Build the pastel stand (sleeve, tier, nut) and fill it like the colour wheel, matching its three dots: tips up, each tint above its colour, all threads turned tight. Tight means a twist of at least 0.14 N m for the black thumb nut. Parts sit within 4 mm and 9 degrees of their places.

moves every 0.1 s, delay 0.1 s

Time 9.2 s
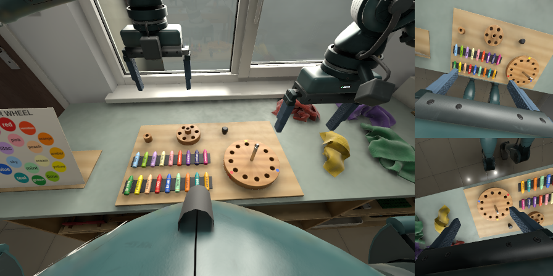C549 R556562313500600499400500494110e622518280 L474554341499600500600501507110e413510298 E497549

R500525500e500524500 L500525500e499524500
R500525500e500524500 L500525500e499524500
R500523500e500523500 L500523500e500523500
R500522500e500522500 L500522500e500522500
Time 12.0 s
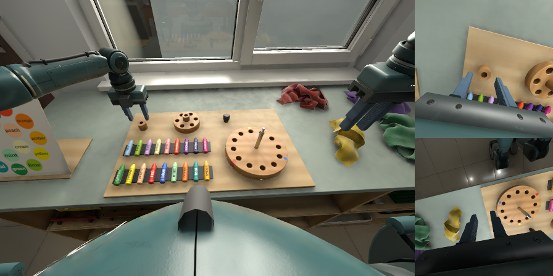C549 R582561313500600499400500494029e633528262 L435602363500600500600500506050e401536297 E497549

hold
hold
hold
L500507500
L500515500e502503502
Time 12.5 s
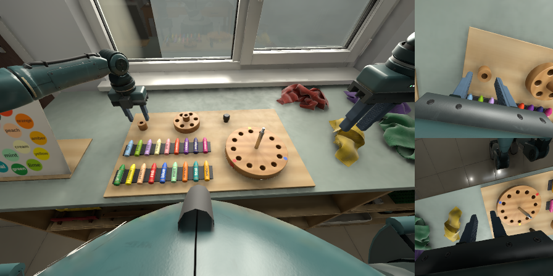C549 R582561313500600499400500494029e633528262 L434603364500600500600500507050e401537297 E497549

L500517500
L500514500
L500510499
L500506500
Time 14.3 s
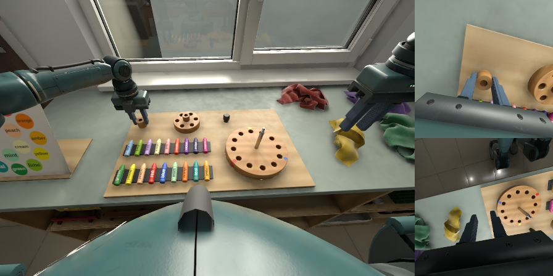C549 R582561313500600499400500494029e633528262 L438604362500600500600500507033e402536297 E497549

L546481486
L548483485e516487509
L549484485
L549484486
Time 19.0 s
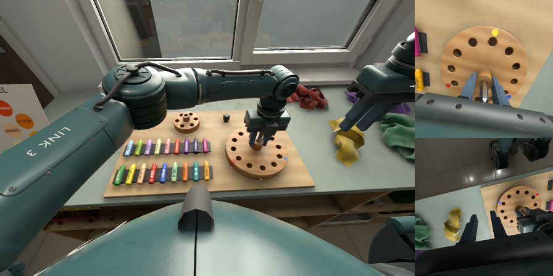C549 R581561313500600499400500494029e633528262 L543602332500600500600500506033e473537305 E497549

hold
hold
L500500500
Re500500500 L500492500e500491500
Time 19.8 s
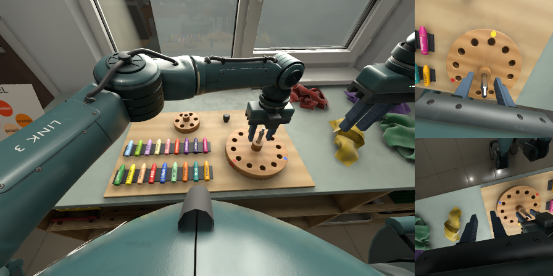C549 R582561312500600499400500494029e633528262 L542591332500600500600500506046e473532305 E497549

L486455508
L472475516e477485505
L460497523e467495509
L455510527e464504510
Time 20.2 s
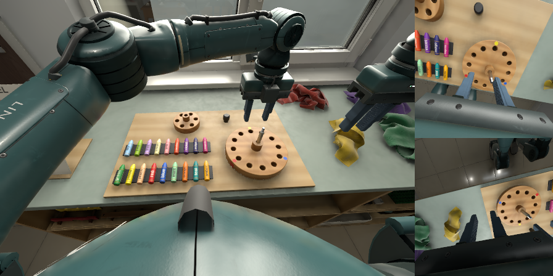C549 R582561312500600499400500494029e633528262 L531577339500600500600500506044e463522306 E497549

R500500500 L455515527e465507508
L455516527
L455515527
L455515527
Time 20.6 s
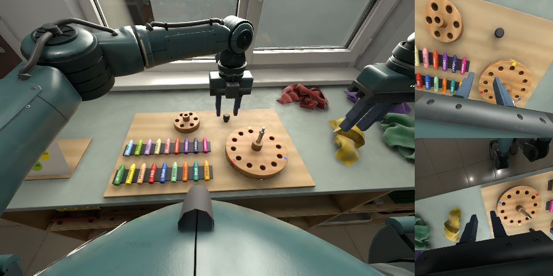C549 R582561312500600499400500494029e633528262 L512583351500600500600500506044e448526309 E497549

L456516527
L456516527
L456515527e479507499
L456515526501500500500e481506499
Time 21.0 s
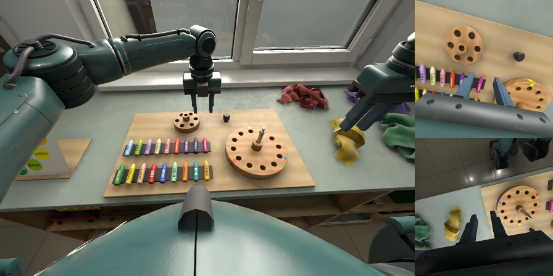C549 R582561312500600499400500494029e633528262 L495589360500600499600500506044e440530310 E497549

L458515525e485507499
L472515517
L487512508
L495510503
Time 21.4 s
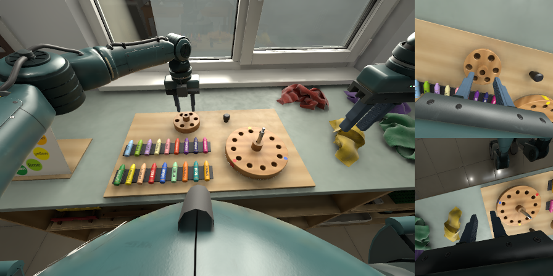C549 R582561312500600499400500494029e633528262 L480596369500600500600500506044e434534309 E497549

L497507502
hold
L500501500
hold
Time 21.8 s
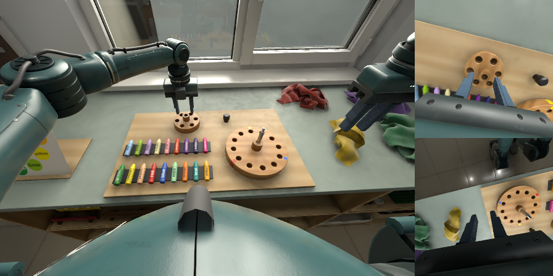C549 R582561312500600499400500494029e633528262 L479598370500600500600500506044e434535309 E497549

hold
L500507500
L500514499
L501516499
L500514500
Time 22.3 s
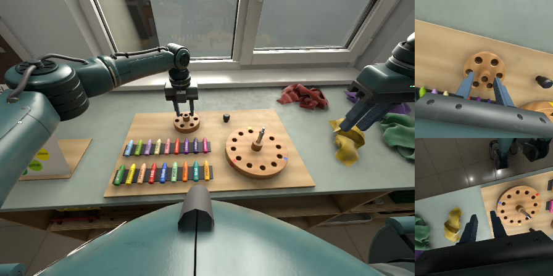C549 R582561312500600499400500494029e633528262 L479603369500600500600500506044e434537309 E497549

L500510500
L500506500
hold
hold
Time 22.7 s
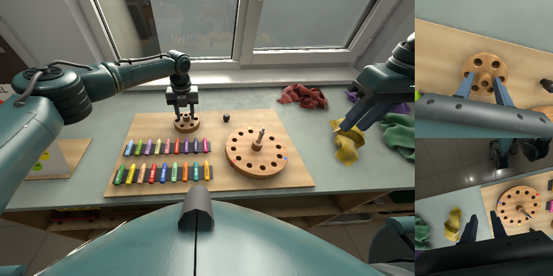C549 R582561312500600499400500494029e633528262 L479606369500600500600500506044e434539309 E497549

L500500500500500500475
hold
hold
hold
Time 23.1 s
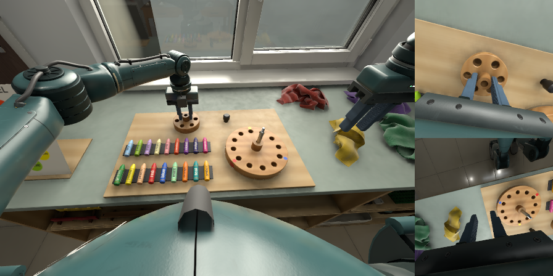C549 R582561312500600499400500494029e633528262 L479606369500600500600500506028e434539309 E497549

hold
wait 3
L500491500500499500500
R501500500 L503481498500497500500
R502499500 L516474490500495500500
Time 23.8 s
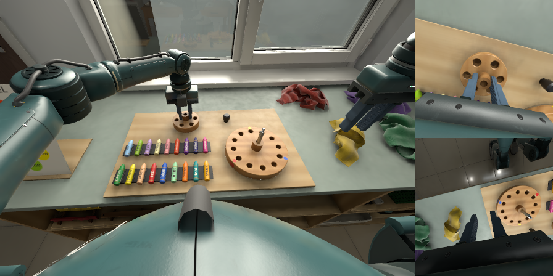C549 R582561312500600499400500494029e633528262 L479602369500600500600500508027e434537309 E497549

R503498500 L530473482500494500500e506483500
R504498500 L538474478500493500500e513482501
R505498500 L540476476499493500500e516485500
R506497501 L541478475499493500500e519488500
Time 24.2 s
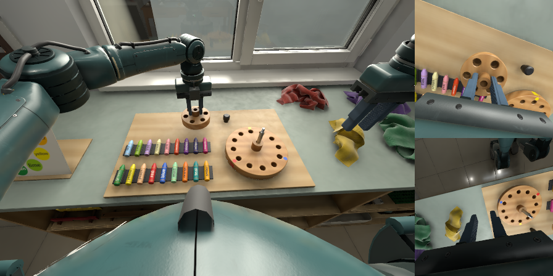C549 R583560312500600499400500494029e633528261 L494591360500600500598500518027e439530310 E497549

R507496501 L541477475500493500500e520486499
R508497500 L541477475500493500500e523485498
R509497500 L541477476500492500500
R508498500 L541477476499492500500
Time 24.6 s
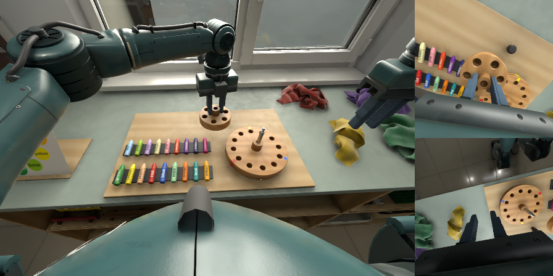C549 R586559313500600499400500494029e633528260 L510583351499600500596500528027e446526309 E497549

R507501500 L541477476500493500500
R505503501 L540477475500493500500
R503504500 L541478475500493499500
R501504500 L540478476500493500500
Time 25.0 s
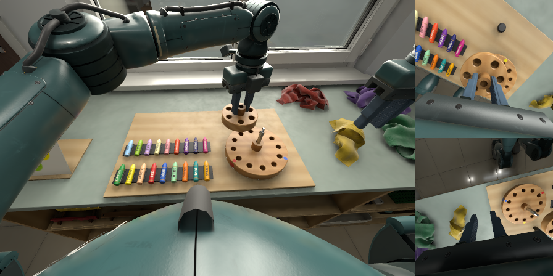C549 R589560313500600499400500494029e634529258 L528573341499600500592501538027e459521307 E497549

R500504500 L538480478500493500500e535488486
R500503500 L528491483500494500500
L516503491500495499500
R500501500 L507506497
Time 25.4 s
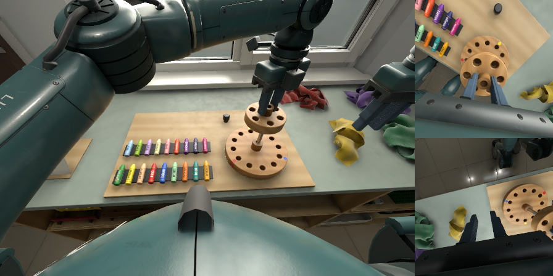C549 R589561313500600499400500494029e634530258 L542568332500600500588500548027e473518302 E497549

L502502499500499500500
hold
hold
hold
L499507501
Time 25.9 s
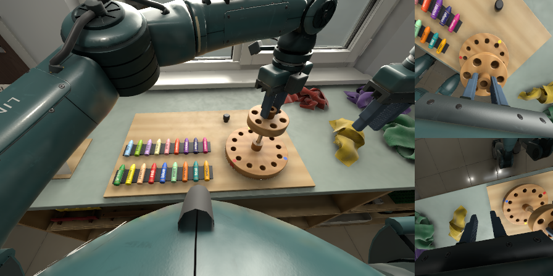C549 R589561313500600499400500494029e634530258 L543568332500600500587500549027e474518302 E497549

L499514501
L499516501
L500515500
L500514500
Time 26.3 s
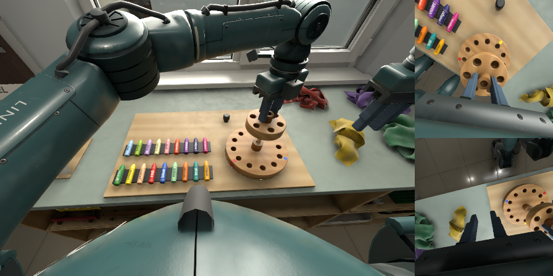C549 R589561313500600499400500494029e634530258 L542573332500600500587500549027e473520303 E497549

L500514500
L500513500
L500511500
L499507500
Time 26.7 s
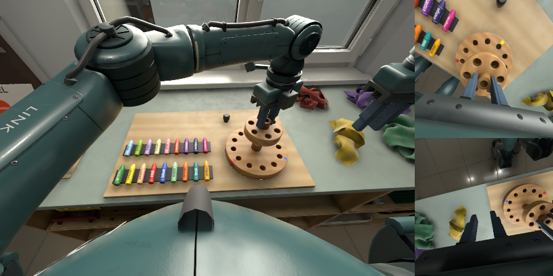C549 R589561313500600499400500494029e634530258 L543579332500600500587500549027e473524304 E497549

hold
hold
hold
L500506501
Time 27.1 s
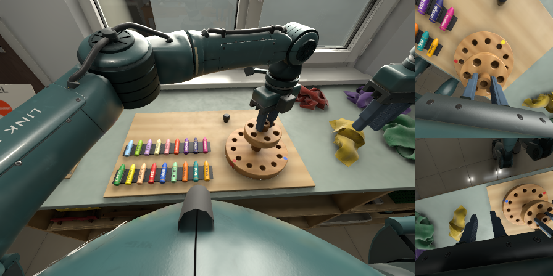C549 R589561313500600499400500494029e634530258 L543581332500600500587500549027e472525304 E497549

L499513501
L499518501e500506501
L499518501e500507501
L499515501e501507501
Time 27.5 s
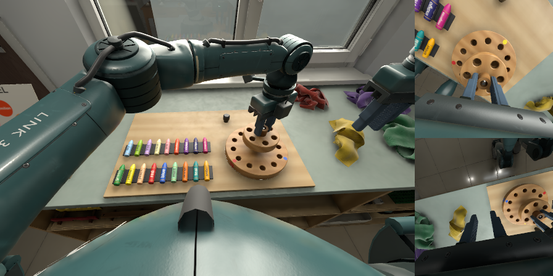C549 R589561313500600499400500494029e634530258 L543588332500600500587500549027e472528304 E497549

L499511501500500500512e501505501
L499506501
L500502500
hold
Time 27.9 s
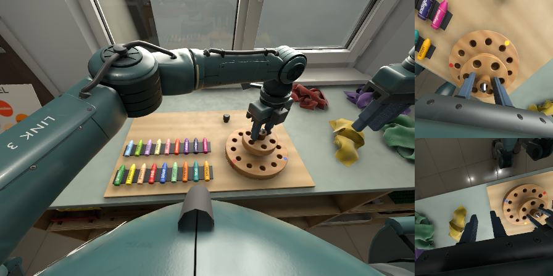C549 R589562313500600499400500494029e634530257 L542591333500600500587500549039e472529304 E497549

L500498500
L500494500
R499500501500500500514 L500487500
R493503506 L500476500
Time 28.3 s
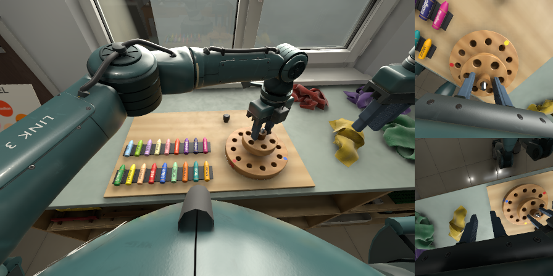C549 R589562313500600499400500494029e634530257 L542589332500600500587500548039e472529304 E497549

R486508513 L498468500
R476514522 L491466499
R468518529e486487535 L482470499
R464519533e482486539 L471483500e470485506
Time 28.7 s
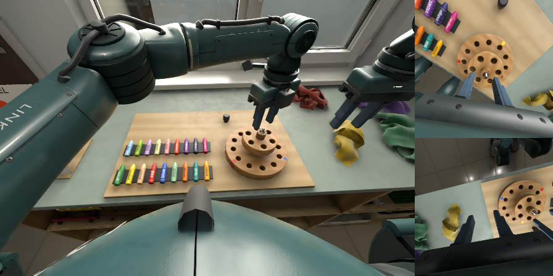C549 R579567322501600499400501494043e630526269 L538575332500600500587500549039e468521305 E497549

R463519534e479489540 L463498499
R463520534500500501500 L460506499
R463520534 L460509499
R463521534501500501500 L460510499500500501500
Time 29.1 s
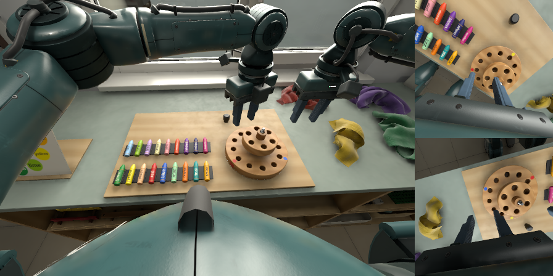C549 R564576336501600498400501494043e619523286 L522576332501600500587500549039e450519308 E497549

R463520534 L460510499
R463520534 L460509499
R463520534 L460509499e461501496
R463520534e460505530 L460509499e462501494
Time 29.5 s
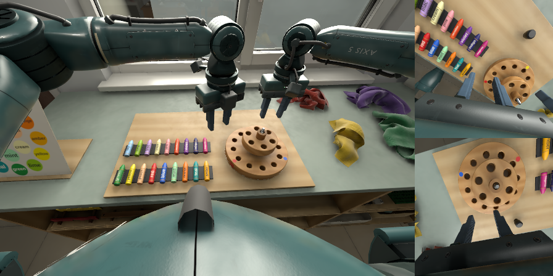C549 R550583348501600499400501494043e608524298 L507579331500600500587500549039e437520308 E497549

R463520534e458507528 L460509500e464504493
R463520534e456510525 L460510499e463504491
R463521534500500501500e453513522 L460510499
R464521534 L462510500
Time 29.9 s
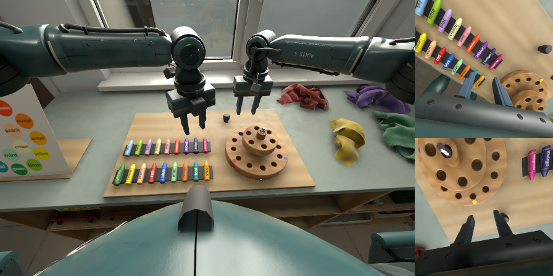C549 R532593365500600499400500494043e584529312 L487584331500600500587500549039e417522303 E497549

R466521532 L467511500500500500500
R477518521 L479511500
R489514510 L492509499
R498509505 L499506499
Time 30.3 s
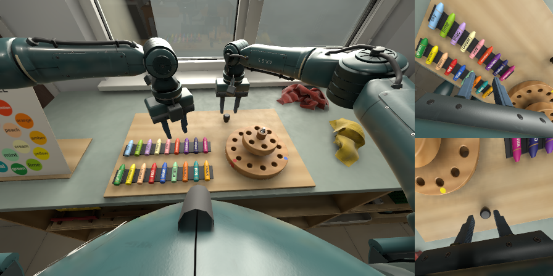C549 R522600374500600499400500494043e569535316 L478588331500600500587500548039e409524300 E497549

R499506503 L499504500
R498504502 L499503501
hold
hold
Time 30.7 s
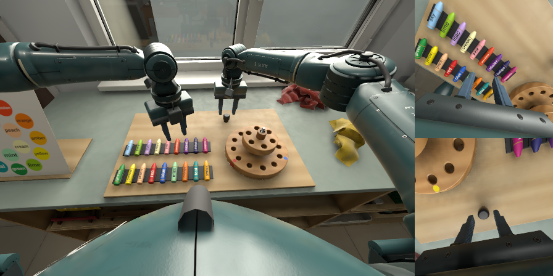C549 R521602375500600500400500494043e567536316 L477589331500600500587500549039e409525300 E497549

hold
R500505501
R500511501
R500514500
R500513500
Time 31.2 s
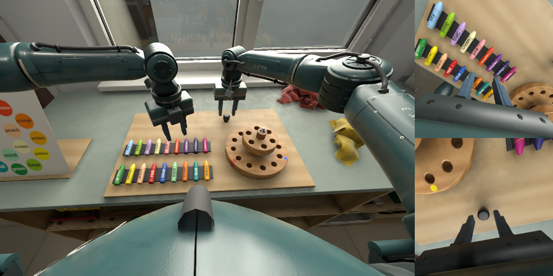C549 R521605375500600500400500494043e567537317 L477589331500600500587500549039e409525300 E497549

R500510500
R500506500
hold
R500501500
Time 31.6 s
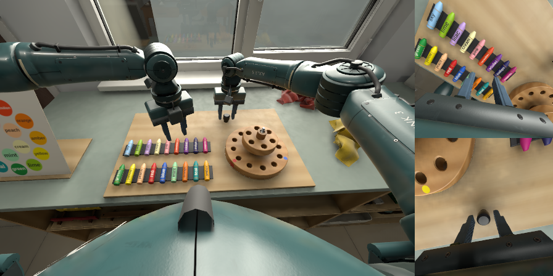C549 R521609375500600500400500494043e566540317 L477589331500600500587500549039e409525300 E497549

R500500500500500500475
hold
hold
hold
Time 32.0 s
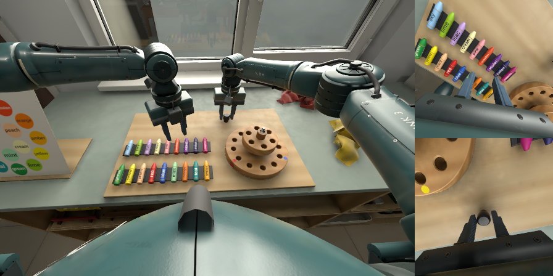C549 R521609375500600500400500494029e566540317 L477589331500600500587500549039e409525300 E497549

hold
hold
R500491500500499500500
R501481498500497500500
R507472486500494500500
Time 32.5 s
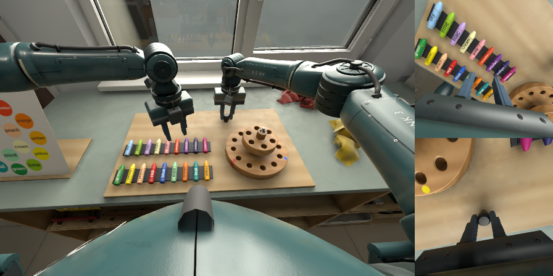C549 R521606375500600500400500493027e567537316 L477589331500600500587500549039e409525300 E497549

R514467473500491500500
R518466465500488500500
R519468462500488500500
R519469461500488500500
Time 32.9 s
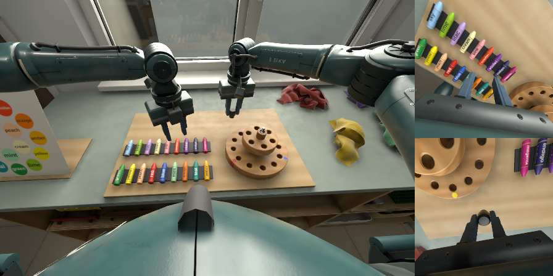C549 R527593363500600501402500479027e585528312 L477589331500600500587500549039e409525300 E497549

R520469461499488500500
R520469461499487500500e533483480
R520469461499487500500e531483478
R520469462500488499500
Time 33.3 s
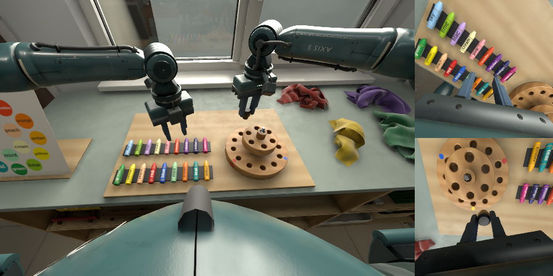C549 R535580347500600501408500461027e600521303 L477589331500600500587500549039e409525300 E497549

R518472464500489499500
R513486473499490500500
R508499483499492500500
R504504492
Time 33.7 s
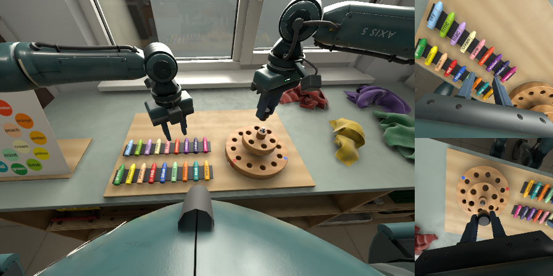C549 R542571334500600500415500447027e608519297 L477589331500600500587500549039e409525300 E497549

hold
hold
hold
R500500500500499500500
hold
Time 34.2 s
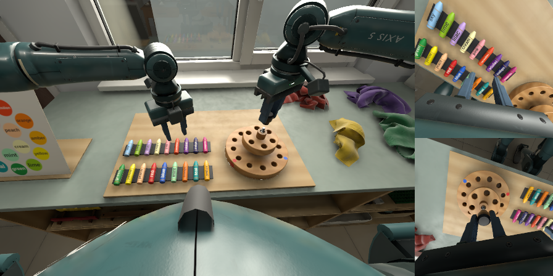C549 R543572332500600500416500446027e609520296 L477589331500600500587500549039e409525300 E497549

hold
R501506500499500500500
R501512499498500499500
R501513499
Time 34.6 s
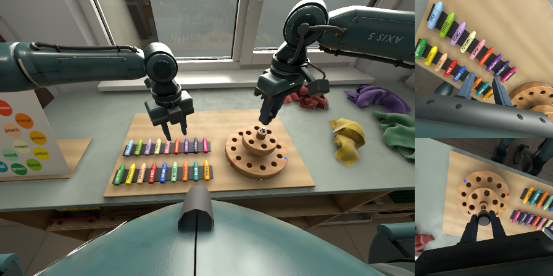C549 R543574332500600499417500445027e609521297 L477589331500600500587500549039e409525300 E497549

R500510500
R500509500
R500508500
R500507500
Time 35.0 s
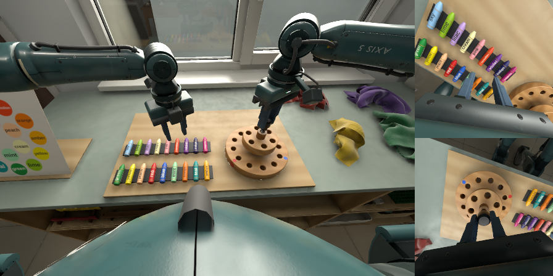C549 R543578332501600498417500445027e609522297 L477589331500600500587500549039e409525300 E497549

R500506500
hold
hold
R500503500500515500500e501498499
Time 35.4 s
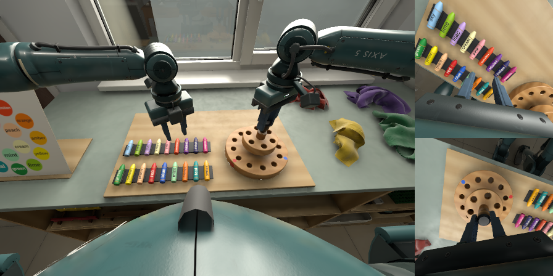C549 R543580332501600499417500445027e609523297 L478589331500600500587500549039e409525300 E497549

R500503500500532500500
R500503500500544500500
R500503500499551501500e501496498
R500503500499555501500 L500500500
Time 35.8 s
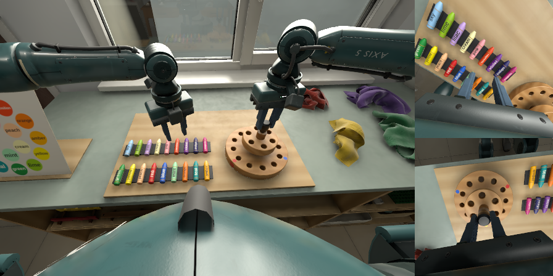C549 R543580332500600499400500491027e609522297 L477589331500600500587500549039e409525300 E497549

R500502500499556500500
R500502500499556501500
R500503500500556501500e500495498
R500503500500556500500
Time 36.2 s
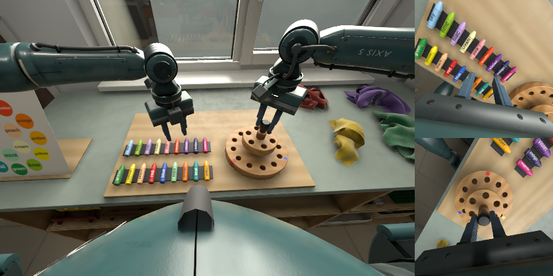C549 R543580332499600499426500567027e609521296 L477589331500600500587500549039e409525300 E497549

R499503500499556501500
R499503500499556501500
R499503500500556501500e499495499
R499503500499556500500
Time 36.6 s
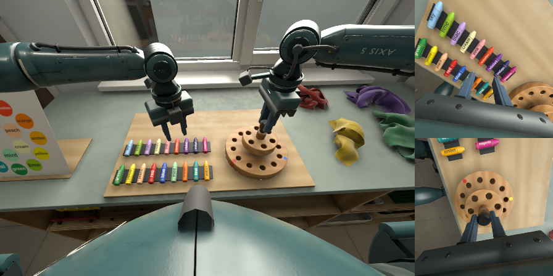C549 R543580332499600500498500600027e609519296 L477589331500600500587500549039e409525300 E497549

R499503500499556501500
R499503500500556501500e499494499
R499503500499556501500
R499503500499556500500
